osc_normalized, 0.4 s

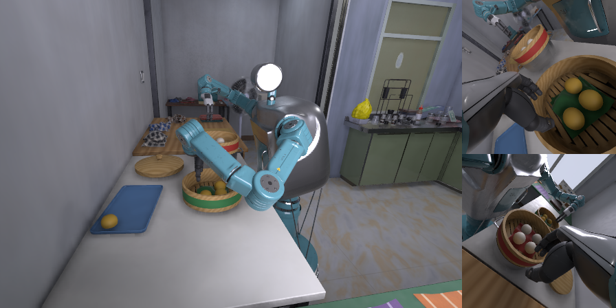R 392 -308 1003, 0 0 -100, 1 100 0, 40, tips 15 19 124, 21 74 125, 4 74 125. L 480 202 894, -1 -3 -100, 11 99 -3, 56, tips 15 -11 124, 21 -82 125, 4 -82 125. Base. Camera 512 987 1274, -18 -92 -36, -98 18 3

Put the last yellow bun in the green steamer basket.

[0.000, 0.000, 0.000, 0.000, 0.000, 0.000, 0.16, 0.000, 0.000, 0.000, 0.000, 0.000, 0.000, 0.000, 0.000, 0.000, 0.341, 0.138, 0.000, -0.003, 0.004, 0.420, -0.18, 0.000, 0.000, 0.000, 0.000, 0.000, 0.000, 0.000, 0.000, 0.000, 0.000, 0.000, 0.000]
